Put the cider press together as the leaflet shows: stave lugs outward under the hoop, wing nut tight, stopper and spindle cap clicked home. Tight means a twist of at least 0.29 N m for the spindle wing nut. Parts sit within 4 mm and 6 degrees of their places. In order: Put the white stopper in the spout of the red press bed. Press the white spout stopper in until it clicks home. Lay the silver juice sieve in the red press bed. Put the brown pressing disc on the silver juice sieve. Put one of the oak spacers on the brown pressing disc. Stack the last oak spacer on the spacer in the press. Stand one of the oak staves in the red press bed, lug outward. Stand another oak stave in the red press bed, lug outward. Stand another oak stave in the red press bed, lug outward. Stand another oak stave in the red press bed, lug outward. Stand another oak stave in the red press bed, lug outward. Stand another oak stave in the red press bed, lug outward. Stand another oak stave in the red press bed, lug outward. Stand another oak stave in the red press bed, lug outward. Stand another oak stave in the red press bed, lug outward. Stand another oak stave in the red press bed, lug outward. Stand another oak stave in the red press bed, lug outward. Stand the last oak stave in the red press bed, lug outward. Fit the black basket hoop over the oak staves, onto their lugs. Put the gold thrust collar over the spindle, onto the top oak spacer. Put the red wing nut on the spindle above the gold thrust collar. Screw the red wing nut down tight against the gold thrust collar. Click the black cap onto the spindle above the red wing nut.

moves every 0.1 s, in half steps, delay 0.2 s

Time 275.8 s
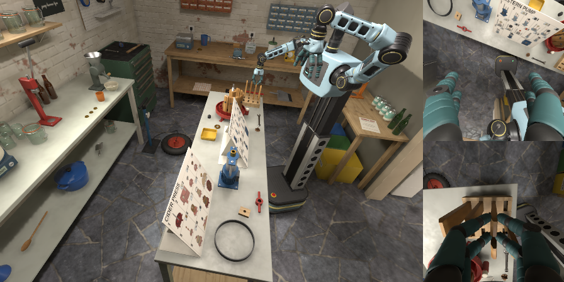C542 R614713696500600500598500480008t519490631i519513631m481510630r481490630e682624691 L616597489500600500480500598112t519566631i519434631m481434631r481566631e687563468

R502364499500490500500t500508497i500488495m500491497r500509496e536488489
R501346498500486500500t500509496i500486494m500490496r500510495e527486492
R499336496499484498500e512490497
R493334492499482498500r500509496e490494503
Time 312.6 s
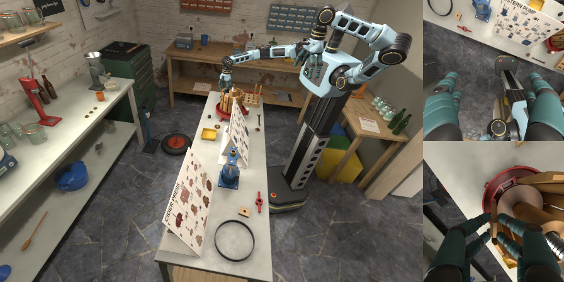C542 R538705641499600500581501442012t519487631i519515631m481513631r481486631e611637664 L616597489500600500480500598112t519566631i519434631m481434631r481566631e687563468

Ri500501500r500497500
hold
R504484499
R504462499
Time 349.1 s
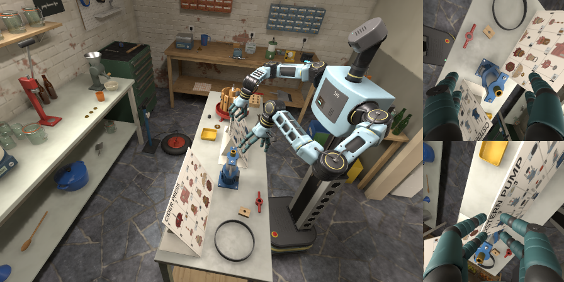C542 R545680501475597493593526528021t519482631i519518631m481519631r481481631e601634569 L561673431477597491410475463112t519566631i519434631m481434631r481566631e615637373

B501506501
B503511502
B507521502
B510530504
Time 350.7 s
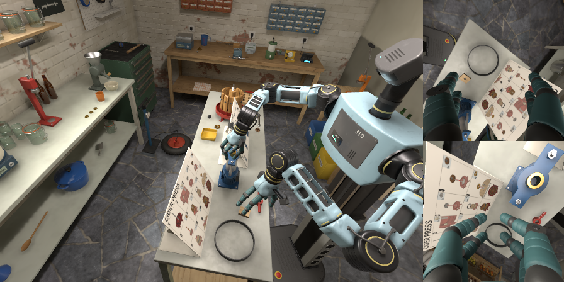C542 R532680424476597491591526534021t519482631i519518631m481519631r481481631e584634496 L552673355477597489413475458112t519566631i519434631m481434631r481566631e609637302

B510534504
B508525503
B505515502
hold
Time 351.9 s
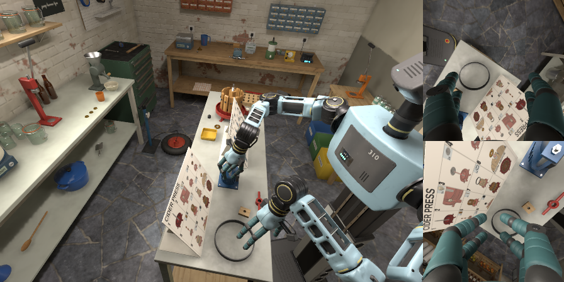C542 R529680399476597491590526535021t519482631i519518631m481519631r481481631e579634471 L550673330477597488414475456112t519566631i519434631m481434631r481566631e609637277

hold
hold
hold
R503520497t500504500i500496500m500495500r500505500 L504524499t500495500i500505500m500505500r500495500
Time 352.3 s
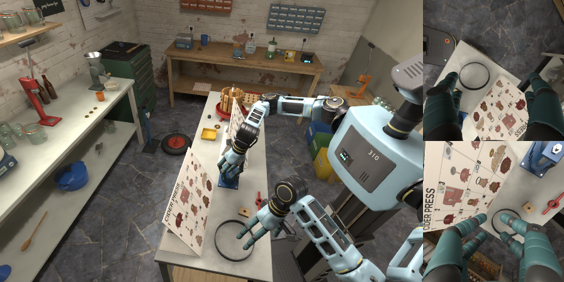C542 R529680399476597491590526535021t519482631i519518631m481519631r481481631e579634471 L550673330477597488414475456112t519566631i519434631m481434631r481566631e609637277

R505548494 L507554502500502500500
R506586492t500504500i500496500m500495500r500505500 L509598503500504500500t500495500i500505500m500505500r500495500
R507616489t500504500i500496500m500495500r500505500 L512630507500506500500t500495500i500505500m500505500r500495500
R509638487t500504500i500496500m500495500r500505500 L512652507501506502500t500495500i500505500m500505500r500495500
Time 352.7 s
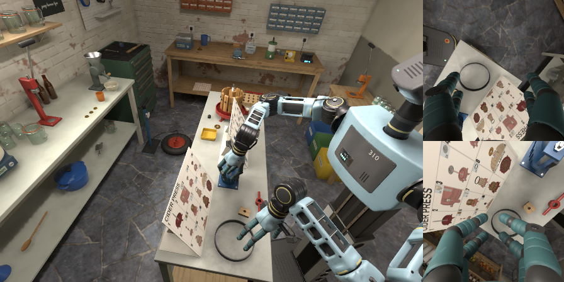C542 R529683398476597491590526535015t519484631i519516631m481516631r481484631e579635471 L551677330478597488414475456109t519562631i519437631m481437631r481563631e610639277

R511648486t500504500i500496500m500495500r500505500 L514662506501506502500t500496500i500504500m500504500r500496500
R511652486t500504500i500496500m500495500r500505500 L517666507501506502500t500496500i500504500m500504500r500496500
R511652486t500504500i500496500m500495500r500505500 L517666507501506502500t500496500i500504500m500504500r500496500
R511648486t500504500i500496500m500495500r500505500 L517662507501506502500t500496500i500504500m500504500r500496500
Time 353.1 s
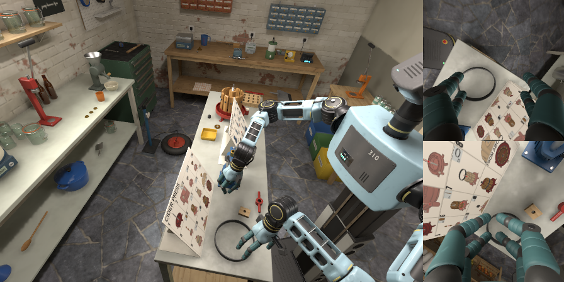C542 R530709396476597491590525536005t519490631i519511631m481510631r481490631e581646466 L552705331477597489412475459096t519556631i519444631m481444631r481556631e615650279

R511638488t500504500i500496500 L514654506501506502500t500496500i500504500m500504500r500496500
R509612489t500502500i500498500m500498499r500502499 L512626507501506502500t500496500i500504500m500504500r500496500
R508582493499498502500t500503499i500495498m500493497r500507497 L510590505t500496500i500504500m500504500r500496500
R505544496m500492497r500508497 L507550502t500496500i500504500m500504500r500496500
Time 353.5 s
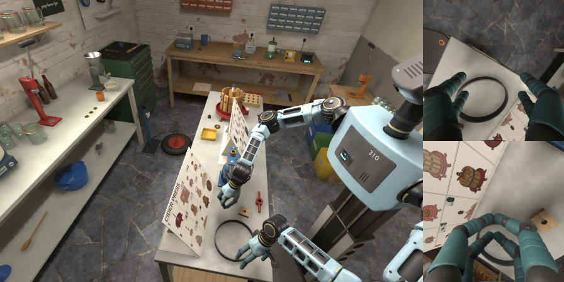C542 R531732394477597491590525535000t519493631i519508631m481507632r481493632e583654460 L554731332477597490411475462088t519551631i519447631m481447631r481553631e617658283

R504518499t500503498i500495498 Lt500495500i500504500m500504500r500496500
Ri500495498 Lt500496500i500504500m500504500r500496500
Rt500503499m500493497r500507497 Lt500495500i500504500m500504500r500496500
Rm500494497r500506497 Lt500495500i500504500m500504500r500496500
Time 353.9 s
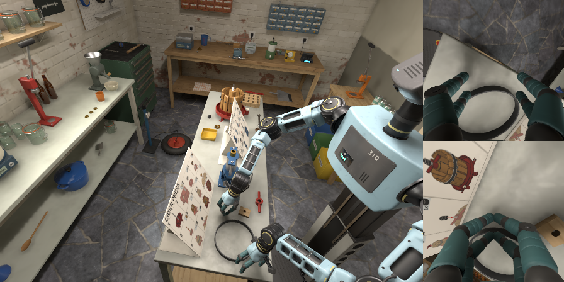C542 R531743393476597490590526536000t519494631i519507631m481506632r481494632e584658456 L555743333476597490410474464077t519545631i519452631m481452631r481548631e618662287

Lt500495500i500504500m500504500r500496500
Lt500495500i500505500m500505500r500495500
Lt500495500i500505500
Ri500496498 Lt500495500i500505500m500505500r500495500
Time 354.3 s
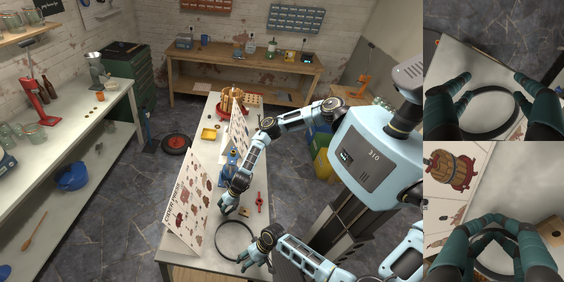C542 R531743393476597490590526536000t519494631i519507631m481506632r481494632e584658456 L555743333476597490410474464067t519540631i519457631m481457631r481543631e618662287

Lt500495500i500505500m500505500r500495500
Rm500495497r500505497 Lt500495500i500505500m500505500r500495500
Lt500495500i500505500m500505500r500495500
Rt500502498 Lt500495500i500505500m500505500r500495500
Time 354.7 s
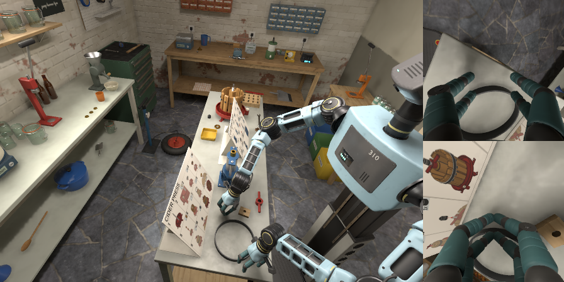C542 R531743393476597490590526536000t519494631i519507631m481506631r481494632e584658456 L555743333476597490410474464055t519534631i519462631m481462631r481538631e618662287

Rt500502499 L502500501t500495500i500505500m500505500r500495500
L501500504t500495500i500505500m500505500r500495500
Lt500494500i500505500m500505500r500495500
Lt500494500i500505500m500505500r500495500
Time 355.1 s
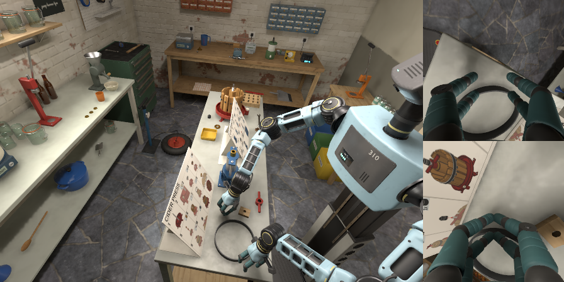C542 R531743393476597490590526536000t519494630i519507631m481506631r481494631e584658456 L555743333476597490410474464045t519528631i519467631m481467631r481533631e618662287

Rm500496498r500504498 L502498499t500494500i500506500m500505500r500495500
Lt500494500i500506500m500506500r500494500
Rt500502499 Lt500494500i500506500m500506500r500494500
Lt500494500i500506500m500506500r500494500
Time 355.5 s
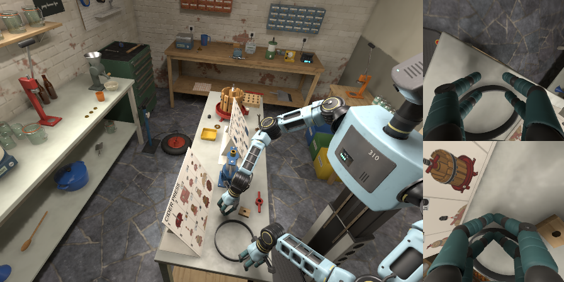C542 R531743393476597490590526536000t519494631i519507631m481506631r481494631e584658456 L555743333476597490410474464032t519521631i519473631m481472631r481528631e618662287

Lt500494500i500506500m500506500r500494500
Lt500494500i500506500m500506500r500494500
Lt500494500i500506500m500506500r500494500
Lt500494500i500506500m500506500r500494500
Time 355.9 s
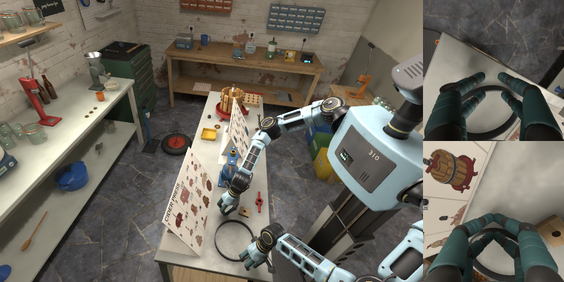C542 R531743393476597490590526536000t519494631i519507631m481507631r481494631e584658456 L555743333476597490410474464018t519514631i519480631m481479631r481521631e618662287

Rm500496498 Lt500494500i500506500m500506500r500494500
Ri500497498 Li500506500m500506500r500494500
Li500506500m500506500r500494500
Li500506500m500506500r500494500
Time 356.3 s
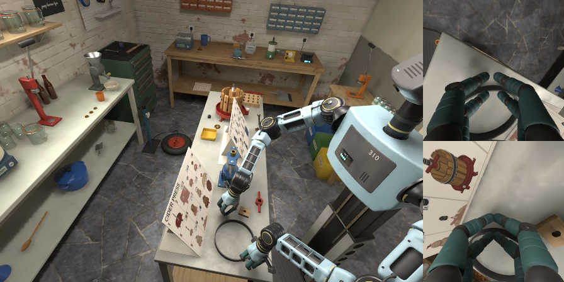C542 R531743393476597490590526536000t519494631i519507631m481507631r481494631e584658456 L555743333476597490410474464004t519506631i519486631m481486631r481514631e618662287

Rr500503498 Li500506500m500506500r500494500
Lt500497498i500504498m500504498r500496498
Lt500496498i500506497m500505498r500495498
Rm500497498
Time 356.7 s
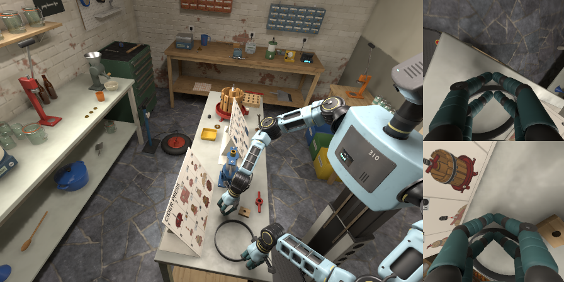C542 R531743393476597490590526536000t519494631i519507630m481506630r481493630e584658456 L555743333476597490410474464000t519504631i519492631m481493631r481507631e618662287

Li500507497
Lm500504498r500496498
R502504499 L502504501
R505522494 L504522501i500506497
R508540491 L504540501500502500500
R507550489500502500500i500496499 L502552501
R506548494 L501548502t500497498i500505497
